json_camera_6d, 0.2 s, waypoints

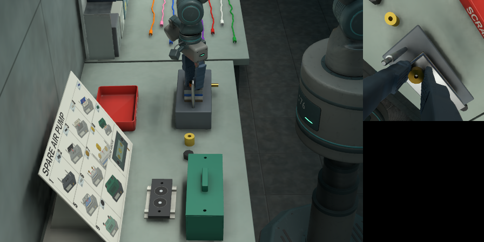R 29 -119 1841, 2 80 60, -54 -50 68, 23. Camera 1146, -2 -80 -60
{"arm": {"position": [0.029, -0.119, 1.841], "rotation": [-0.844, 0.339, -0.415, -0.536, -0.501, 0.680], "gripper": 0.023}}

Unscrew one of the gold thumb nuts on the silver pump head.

{"arm": {"position": [0.029, -0.119, 1.841], "rotation": [-0.842, 0.341, -0.419, -0.539, -0.499, 0.678], "gripper": 0.000}}
